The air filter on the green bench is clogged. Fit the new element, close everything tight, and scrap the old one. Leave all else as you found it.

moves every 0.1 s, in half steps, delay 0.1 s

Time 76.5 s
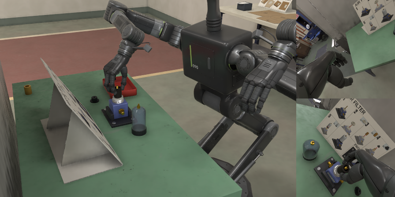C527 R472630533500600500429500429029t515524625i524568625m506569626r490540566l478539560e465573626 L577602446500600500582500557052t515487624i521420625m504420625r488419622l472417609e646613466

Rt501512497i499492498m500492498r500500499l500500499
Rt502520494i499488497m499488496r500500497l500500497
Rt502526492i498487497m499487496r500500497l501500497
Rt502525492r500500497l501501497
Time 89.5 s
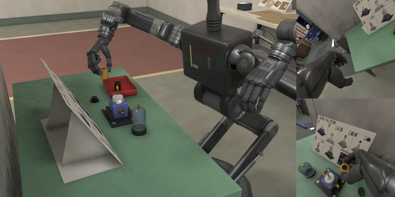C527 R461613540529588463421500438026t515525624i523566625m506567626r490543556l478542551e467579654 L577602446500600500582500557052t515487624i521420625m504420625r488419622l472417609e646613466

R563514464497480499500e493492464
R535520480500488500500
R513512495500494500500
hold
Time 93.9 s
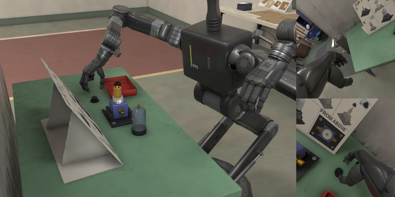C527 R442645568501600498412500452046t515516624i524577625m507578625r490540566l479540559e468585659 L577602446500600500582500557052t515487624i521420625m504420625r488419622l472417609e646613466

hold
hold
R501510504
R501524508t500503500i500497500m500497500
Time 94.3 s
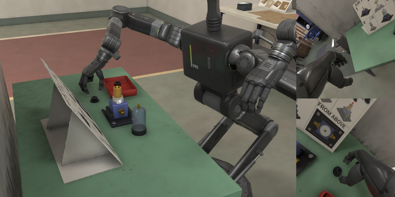C527 R441647569500600500412500453046t515516624i524577625m507578625r490540566l479540559e467585659 L577602446500600500582500557052t515487624i521420625m504420625r488419622l472417609e646613466

R501536508t500505500i500495500m500495500
R500538506t500508500i500493500m500492500
R501534504t500511500i500489500m500489500e496508495
R501530504t500511500i500495500m500494500
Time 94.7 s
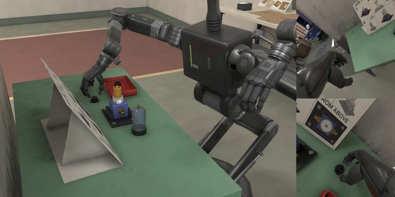C527 R441653570500600500412500453037t515520624i524572625m507573625r490540566l479540559e467588659 L577602446500600500582500557052t515487624i521420625m504420625r488419622l472417609e646613466

R501516502t500504500i500495500m500494500
Rt500499500i500499500m500499500
Rt501508497i499493498m499494498r500501499l500500499
Rt502519494i498490497m499491496r500500497l500500497
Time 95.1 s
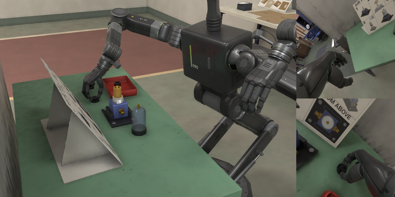C527 R441657570500600500412500453023t515527625i524566626m507565626r490540566l479540559e467588659 L577602446500600500582500557052t515487624i521420625m504420625r488419622l472417609e646613466

Rt502522493i498489497m499490496l501500497
Ri498489497r500500497
Ri499488497r500500497l501501498
R499498503t502519494r500500497l500500498
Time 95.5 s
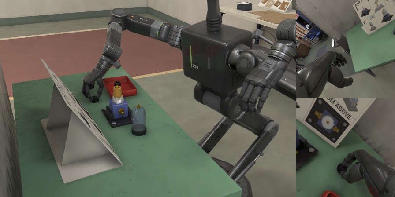C527 R441657570500600500412500453019t515530624i523565625m506563625r490540563l479540556e467588659 L577602446500600500582500557052t515487624i521420625m504420625r488419622l472417609e646613466

Rt501518495i499489497r500500497l500500498
Rt501516495i498490497m500494498r500500497l500500498
Rt501515496i498491497l500501498
Rt501513496i498492498m500495498r500501498l500501498
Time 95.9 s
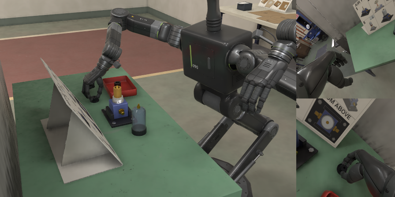C527 R441657570500600500412500453019t515530624i524564625m506562625r491540559l479540553e467588659 L577602446500600500582500557052t515487624i521420625m504420625r488419622l472417609e646613466

Rt501511497i499493498m500496498l500501498
Rt501510497r499501498
Rm500497499r499501499l500501499
R499486503500496500500i498494498
R501466502500488500500i498493498r500502499
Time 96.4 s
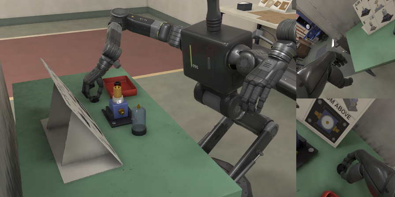C527 R441657570500600500412500453019t514529624i524564625m506563625r490541557l478541551e467588659 L577602446500600500582500557052t515487624i521420625m504420625r488419622l472417609e646613466

R505438496500476500500t502512497m500496498
R512414487500464500500t502513497i499492498m500495498
R524404472500456500500
R538408454499454498500e505462490
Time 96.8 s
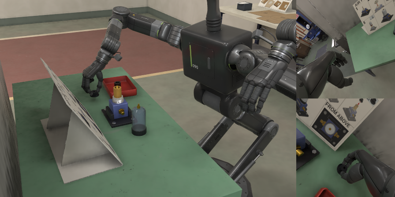C527 R442647569500600501419500442019t515529624i524565625m506563625r490543556l478542551e468586662 L577602446500600500582500557052t515487624i521420625m504420625r488419622l472417609e646613466

R549418441499454498500e499460475
R554422437500454500500e497460463
R554422437500452500500t501511497m501496499e496464461
R554422437500452500500
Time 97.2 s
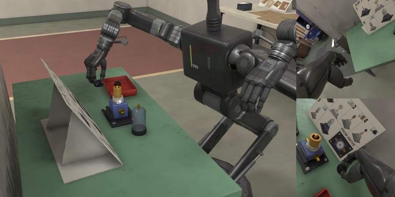C527 R450631559500600500440500420019t515530624i524565625m506563625r490543556l478542551e469579658 L577602446500600500582500557052t515487624i521420625m504420625r488419622l472417609e646613466

R555430437499454498500t501510497
R562444430497454499500i499493498m500496499
R566464424497454499500t501509498
R565482422498456501500m500497499e489488425
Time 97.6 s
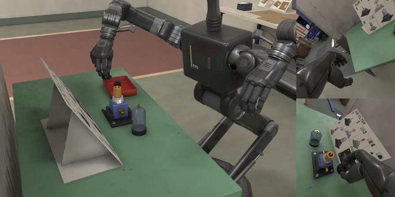C527 R461617546500600500468500405020t515529624i524564625m507563625r490543556l478542551e467573648 L577602446500600500582500557052t515487624i521420625m504420625r488419622l472417609e646613466

R554504437500462500500e492494437
R534522464500472500500e491508459
R513528489499482498500i498494498
R503516501
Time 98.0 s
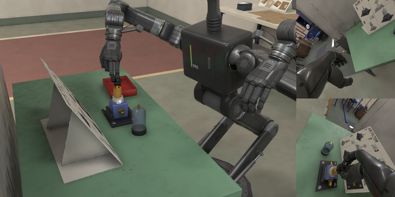C527 R472617534500600501494501400020t515529624i524564625m507563625r490543556l478542551e466572636 L577602446500600500582500557052t515487624i521420625m504420625r488419622l472417609e646613466

hold
hold
hold
hold
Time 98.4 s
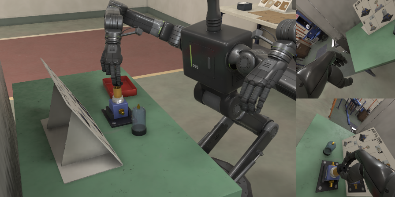C527 R472620533500600500497500400020t515529624i524564625m507563625r490543556l478542551e465574635 L577602446500600500582500557052t515487624i521420625m504420625r488419622l472417609e646613466

hold
hold
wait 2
R497500503
R495504504
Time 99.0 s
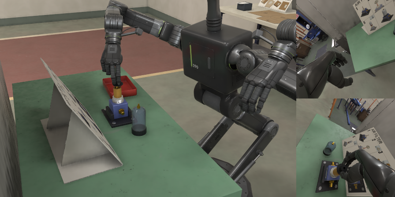C527 R472620533500600500497500400020t515529624i524564625m507563625r490543556l478542551e465574635 L577602446500600500582500557052t515487624i521420625m504420625r488419622l472417609e646613466

R497508503
R499508503
R501508502
R501508504
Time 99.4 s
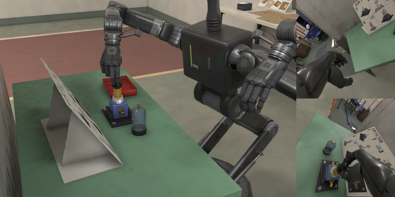C527 R471621533500600500497500400020t515529624i524564625m507563625r490543556l478542551e465575636 L577602446500600500582500557052t515487624i521420625m504420625r488419622l472417609e646613466

hold
hold
R500502504500536500500t502510497i499493498
R500502504500570500500
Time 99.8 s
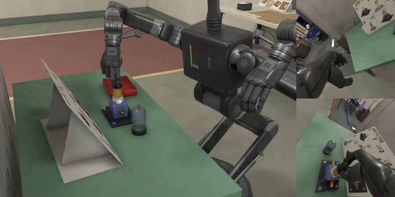C527 R472622533500600500496500400020t515529624i524565625m507563625r490543556l478542551e464575636 L577602446500600500582500557052t515487624i521420625m504420625r488419622l472417609e646613466

R501500504501596502500e529430474
R501502502500602500500t502512497i499492498m499496498
R501500502500608500500t502513497m499495498e537430433
R501502502500616500500t502514496
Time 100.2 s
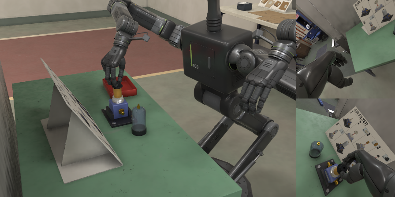C527 R472622534500600500440500420019t515529624i524564625m506562625r490543556l478542551e469565632 L577602446500600500582500557052t515487624i521420625m504420625r488419622l472417609e646613466

R500500500503622501500i498492498
R500500500503624501500e551454385
R498500501501626502500
R499500503501624502500
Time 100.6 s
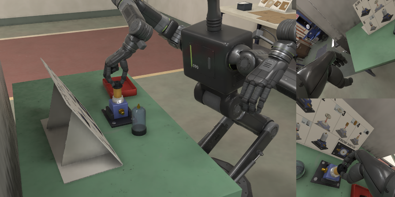C527 R472622534501600500401501487019t514529624i523563625m506562624r490543556l478542551e477554614 L577602446500600500582500557052t515487624i521420625m504420625r488419622l472417609e646613466

R499500503500626500500
R499500503502624499500t504514496i499494498m500497499e537514403
R498502501502624499500
R499500503502624499500
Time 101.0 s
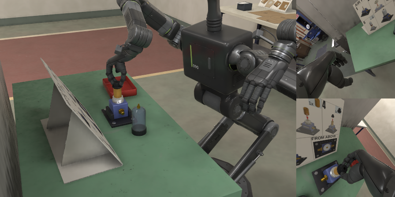C527 R472622534500600500423500564019t514528624i523563625m506562624r490543556l478542551e484554595 L577602446500600500582500557052t515487624i521420625m504420625r488419622l472417609e646612466

R499500503500626500500
R499500503500626500500e510538447
R499500503500616500500t503511497i499495498m500497499e517522455
R499498503500578500500t501503500i500499500m500499500
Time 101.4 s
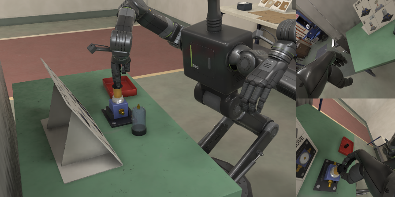C527 R472622533500600500495500600019t514528624i523563625m506562625r490543556l478542551e487561583 L577602446500600500582500557052t515487624i521420625m504420625r488419622l472417609e646612466

R499496503500526500500t500499500i500501500m500501500
R498498505499458498500t500498500i500501500m500501500e491500510
R500498504499408498500t501498500i500502500m500502500e484492525
R501498502499380498500t501498500i500503500m500502500
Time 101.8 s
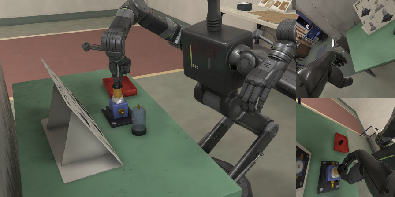C527 R472622534500600500500500600023t513526624i523565625m505564625r490543556l478542551e488562581 L577602446500600500582500557052t515487624i521420625m504420625r488419622l472417609e646612466

R503496501500374500500t501496500i500505500m500506500r500499502l500499501
R501496502498374501500i500505500m500506500r500500504l501498503
R501498504498374501500t501498500m501505500r500499503l501498506
R501498504500376500500r500498506l500500504
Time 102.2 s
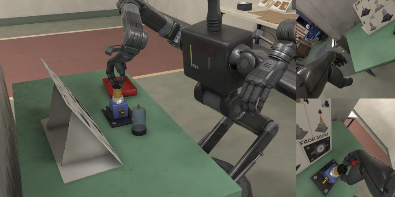C527 R472622533500600500426500567033t514522624i524570625m505570625r490542559l478540553e485557591 L577602446500600500582500557052t515487624i521420625m504420625r488419622l472417609e646612466

R501498502500374500500r500498505l500499503
R501498502500374500500r500499505l500500502
R501498502498374501500r500500502
R501498504498374501500r500500502l500500502
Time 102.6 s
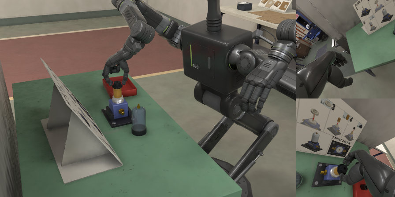C527 R472622533500600501400500490034t515522624i524571625m506571625r490540565l478540557e478555608 L577602446500600500582500557052t515487624i521420625m504420625r488419622l472417609e646612466

R500498504500376500500t500503500i500498500m500497500l501499502e455552608
R500498504500382500500t500504500i500496500m500496500
R499498503499390498500t500504500m500496500
R498498501497424499500t500504500i500496500m500496500e480542550
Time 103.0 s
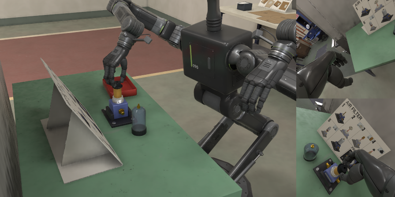C527 R472622534499600501439500421028t515525624i524568625m506568625r490540566l479539559e469564628 L577602446500600500582500557052t515487624i521420625m504420625r488419622l472417609e646613466

R496500501497464499500t500504500i500496500m500496500
Ri500496500m500496500
Ri500499500m500499500
Rt501513496i499495498m500495497r500500498l500501498
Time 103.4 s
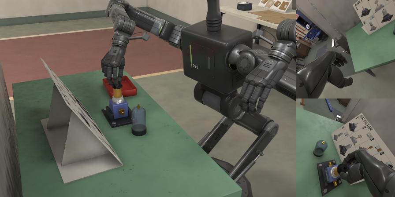C527 R472622533499600500460499408022t515527624i524565625m506564625r490540566l479539559e467569634 L577602446500600500582500557052t515487624i521420625m504420625r488419622l472417609e646613466

Rt503524492i499491497m499490496r500500497l500500497
Rt503524492i499490497m499490496
R500500504i499489497m499489496r500500497l501500498
Rt502522493r500500497l501501498
Rt502520493i498490497m500490496l501501498
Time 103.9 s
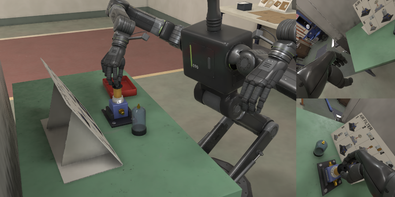C527 R472622534500600500460500408019t515530624i524564625m506564624r490540562l479539556e467570634 L577602446500600500582500557052t515487624i521420625m504420625r488419622l472417609e646613466

Rt502518494i498491497m500491497r500500497l500500498
Rt502517495i498492498m500492498l500500498
Rt501516495m500493497r500500497l500500498
R501500504500514500500t501514496i499493498m500493497l500501498
R501500504502550499500r500501498
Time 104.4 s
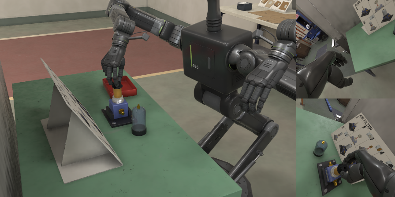C527 R472622534500600500460500409019t515530624i524564625m506564625r490540559l479540553e467570634 L577602446500600500582500557052t515487624i521420625m504420625r488419622l472417609e646613466

R501500502502584499500t501513496m500493498l500501499
R501500502500608500500l500501499e533440422
R499500503500618500500r499501499
R499500503500624500500
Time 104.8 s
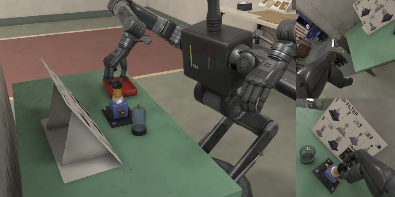C527 R472622534500600500418500443019t515530624i524564625m506564625r491541557l478541551e470562626 L577602446500600500582500557052t515487624i521420625m504420625r488419622l472417609e646613466

R499500503501628502500e549464384
R499500503501626502500t502515496r500502499
R500500504501626502500
R500500504500624500500e537510403
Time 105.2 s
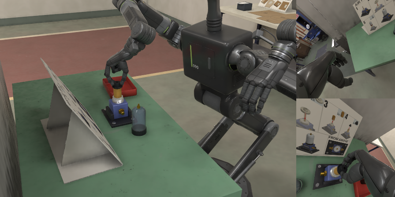C527 R472622533500600500403500524019t515529624i524564625m506563625r490542556l478542551e479555605 L577602446500600500582500557052t515487624i521420625m504420625r488419622l472417609e646612466

R500500504500624500500
R500500504500626500500
R498500505499626498500e513538438
R498500505499624498500e520526444
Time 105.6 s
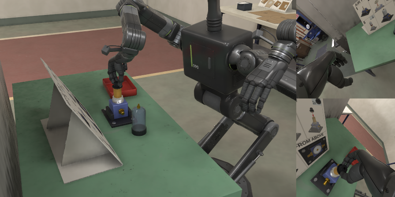C527 R472622533500600500452500588019t515529624i524563625m506563625r490543556l478542551e484559589 L577602446500600500582500557052t515487624i521420625m504420625r488419622l472417609e646612466

R500500504500618500500t501512497i499496499m500496498e526512456
R500500504500586500500t501505499i500499500m500499500e522504468
R500500504500538500500t501500500i500501500m500501500
R498500507499472498500t501499500i500502500m500501500e495500504
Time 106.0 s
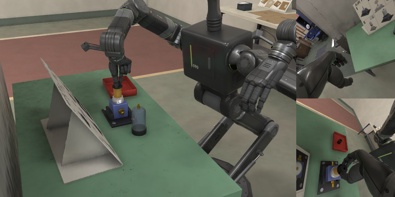C527 R472622533500600501517499599021t514527624i524563625m506563625r490543556l478542551e488562581 L577602446500600500582500557052t515487624i521420625m504420625r488419622l472417609e646612466

R500500504499416498500t501499500i500503500m500502500e489492521
R499500503497384499500t500499500i500503500m500503500
R501498502498374501500t499497499i500505500m500506500r500499501l500500501
R501496504498372501500t499497499m500506500r500498504l500500503
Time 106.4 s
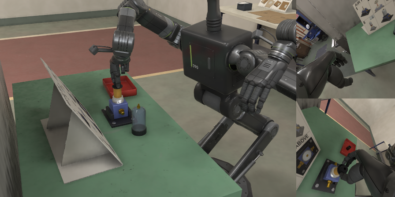C527 R472623534501600500475500597026t515525625i524566625m506565625r490543556l478542551e487560584 L577602446500600500582500557052t515487624i521420625m504420625r488419622l472417609e646612466

R501496504500372500500t500497499i500504500r500499503l500499503
R501498502500374500500t500499500r500499506l501498505e476474579
R500498500498374501500i500501501r500499505l500499503
R501498502498374501500r500500504l500500503
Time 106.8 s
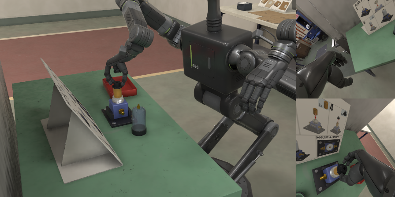C527 R472623534500600501407500536034t515522624i524571625m506571625r490541561l478540555e483554598 L577602446500600500582500557052t515487624i521420625m504420625r488419622l472417609e646612466

R501498504500374500500r500500502l500500502e457514608
R501498504500376500500r500500502
R501498502499376498500t500501500i500497499m500498500r500499502l501499502
R499498503497382499500t500504500i500494499m500496500e458556599
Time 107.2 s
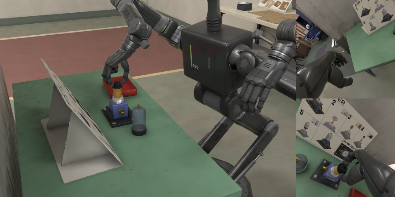C527 R472622534500600501411500454034t515522624i524571626m506571625r490541565l478540558e475556617 L577602446500600500582500557052t515487624i521420625m504420625r488419622l472417609e646613466

R497498503497390499500i500494500
R499498503497414499500m500496500
R499498503497454499500t500503500i500501500m500496500
R499500503499484498500t500503500m500496500
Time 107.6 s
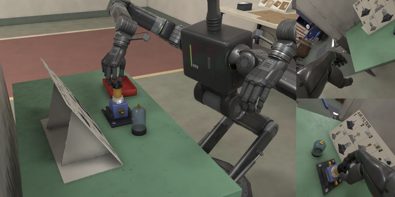C527 R472622534499600500458500409026t515526624i524566626m506566625r490540566l479539559e468566633 L577602446500600500582500557052t515487624i521420625m504420625r488419622l472417609e646613466

Rt500503500
Rt500503500m500501500
R500498504500508500500i499498500m500498500
R501500504500540500500t501509498i499495499m500495498r500501498l500500498
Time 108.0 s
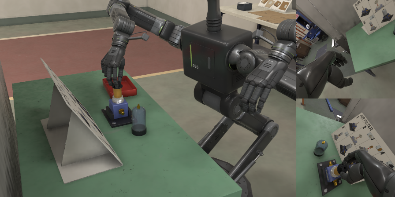C527 R472622534500600500461500408023t515528624i524568625m506565625r490540566l479539559e467568634 L577602446500600500582500557052t515487624i521420625m504420625r488419622l472417609e646613466

R501500502500576500500t501512497i499493499m500492497r500500497
R503498501500602500500m500492497l501500497e535438427
R501498502500616500500t502513496i499493498m500492497r500500497
R501498502500624500500t502514496m499492497r500500497l501501498
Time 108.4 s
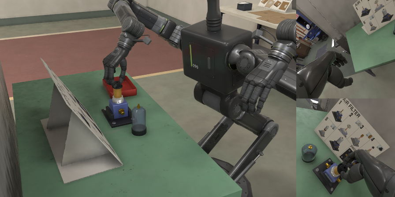C527 R472623534500600500421500438020t514530624i524565625m506564625r490540563l479539557e471561627 L577602446500600500582500557052t515487624i521420625m504420625r488419622l472417609e646613466

R501498502500626500500t503515495i499493498m499491497r500500497l500500498e551460385
R499498503501626502500t503518494i499491497m499489496r500500497l500500498
R499498503503626501500t503520493l500500498
R499498503503628501500t503519494m500491497r500501497l500501498
